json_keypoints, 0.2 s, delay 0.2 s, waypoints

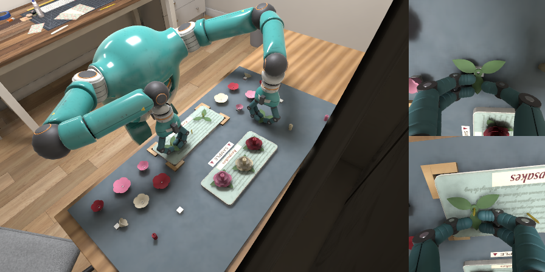R 448 -125 25, 12 1 -99, -12 99 -1, 8, tips 0 -16 130, 12 9 130, -12 10 131. L 564 193 18, -1 -11 -99, 99 12 -2, 9, tips 0 16 129, 12 -10 130, -12 -11 131. Base. Camera 947 -353 715, -52 37 -77, 65 76 -7
{"right": {"points": [433.8, -126.0, 144.4, 449.6, -139.2, 25.4, 446.2, -111.0, 25.2], "thumb": [0.0, -15.9, 129.7], "index": [11.5, 9.0, 130.4], "middle": [-11.5, 10.2, 130.8]}, "left": {"points": [565.0, 206.0, 137.3, 578.0, 194.8, 17.6, 549.3, 191.3, 18.3], "thumb": [0.0, 15.8, 129.5], "index": [11.5, -9.9, 130.3], "middle": [-11.5, -10.6, 130.7]}, "base": [0.0, 0.0, 0.000]}

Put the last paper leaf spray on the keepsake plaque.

{"right": {"points": [437.5, -126.5, 144.5, 452.8, -140.7, 25.3, 448.6, -109.0, 25.3], "thumb": [0.0, -18.4, 129.7], "index": [11.5, 11.5, 130.4], "middle": [-11.5, 12.7, 130.8]}, "left": {"points": [558.6, 198.4, 157.3, 571.0, 187.1, 37.6, 543.3, 183.8, 38.3], "thumb": [0.0, 15.3, 128.8], "index": [11.5, -9.8, 129.8], "middle": [-11.5, -9.9, 129.9]}}
